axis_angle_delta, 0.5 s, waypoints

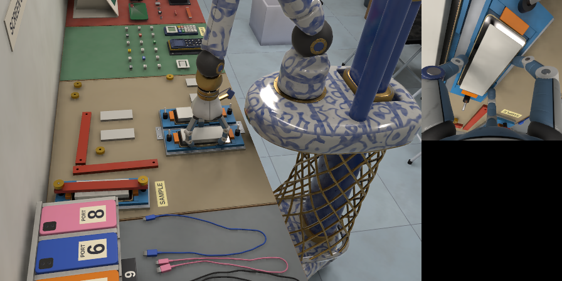R 358 58 38, 0 0 -100, -1 100 0, 87, tips 0 -55 147, 43 25 147, -43 25 147. Base. Camera 584 1027 892, -19 -73 -66, -98 19 7

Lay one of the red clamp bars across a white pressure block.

position: 0.4 0.1 1.4; gripper: 9.0; thumb: 0.0 0.2 -0.1; index: 0.2 0.1 0.0; middle: -0.2 0.1 0.0
base: 0.0 0.0 0.0
